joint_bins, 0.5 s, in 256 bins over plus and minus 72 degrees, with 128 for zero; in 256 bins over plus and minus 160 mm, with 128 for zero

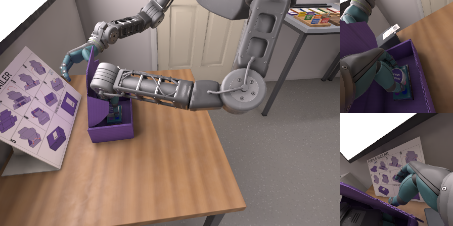R joints 27 21 -46 94 25 -28 77, 593 54 884, 15 87 -47, 99 -13 7, 58, tips 14 11 124, 21 84 126, 4 84 126, -12 85 122. L joints 33 38 -47 91 77 -64 -52, 504 135 769, 1 0 -100, -15 99 -1, 47, tips 16 -10 124, 22 -70 125, 4 -74 125, -13 -67 121. Torso joints 327. Base. Camera 501 725 1275, -26 -67 -69, -94 34 2

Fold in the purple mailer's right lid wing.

136 146 108 117 148 175 120 158 128 128 129 128 128 128 128 128 128 128 128 128 128 128 128 128 128 128 128 85 128 128 128 128 128 128 128 128 128 128 128 128 128 128 128 128
